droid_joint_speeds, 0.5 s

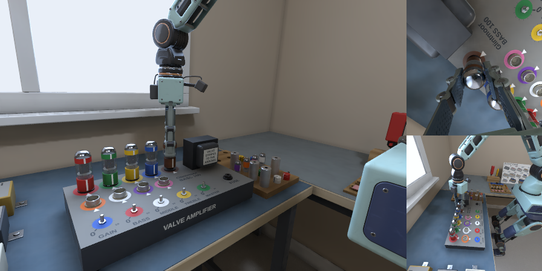R joints -1 41 16 96 -15 44 -40, 542 113 124, 0 0 -100, -89 45 0, 36. Torso joints 388. Base. Camera 51 382 297, 76 -60 -24, -61 -79 5

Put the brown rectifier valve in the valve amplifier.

[0.00, 0.04, 0.00, 0.00, -0.01, -0.03, -0.03, 0.82, 0.000, 0.000, 0.000, 0.000]
